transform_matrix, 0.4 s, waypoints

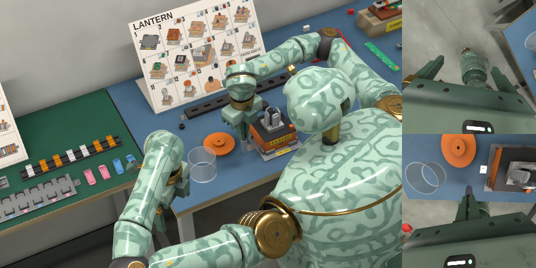R 465 -60 125, 0 0 -100, -7 -100 0, 4. L 350 299 217, 0 0 -100, 32 -95 0, 110. Base. Camera -483 887 1471, 54 -46 -71, -69 -72 -7
right matrix: 0.998 -0.066 -0.002 0.465 -0.066 -0.998 -0.001 -0.060 -0.002 0.001 -1.000 0.125; gripper: 0.004
left matrix: 0.946 0.324 0.001 0.350 0.324 -0.946 -0.002 0.299 0.000 0.003 -1.000 0.217; gripper: 0.110
base: 0.000 0.000 0.000

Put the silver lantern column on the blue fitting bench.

right matrix: 0.947 -0.322 0.004 0.464 -0.322 -0.947 -0.003 -0.050 0.005 0.002 -1.000 0.080; gripper: 0.000
left matrix: 0.946 0.324 0.001 0.350 0.324 -0.946 -0.003 0.299 0.000 0.003 -1.000 0.217
